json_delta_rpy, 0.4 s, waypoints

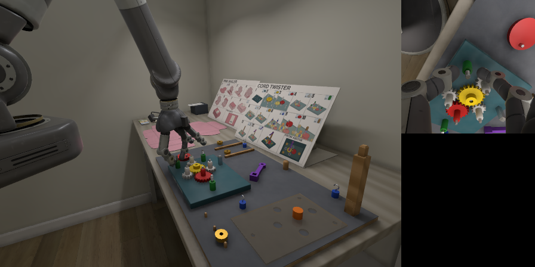R 437 -110 74, 2 0 -100, 100 -6 2, 27, tips 0 -26 175, 30 124 158, 0 25 178, -30 124 157. Base. Camera -63 -547 374, 79 52 -32, 53 -85 -8

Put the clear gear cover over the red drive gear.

{"arm": {"position": {"x": -9.6, "y": -61.5, "z": 69.8}, "rotation": {"roll": 0.0, "pitch": 0.3, "yaw": -8.5}, "grip": 0.21, "thumb": {"thumb_x": 0.0, "thumb_y": -3.0, "thumb_z": 0.0}, "index": {"index_x": 0.0, "index_y": 2.4, "index_z": -2.6}, "middle": {"middle_x": 0.0, "middle_y": 2.0, "middle_z": 0.0}, "ring": {"ring_x": 0.0, "ring_y": 0.0, "ring_z": 0.1}}}
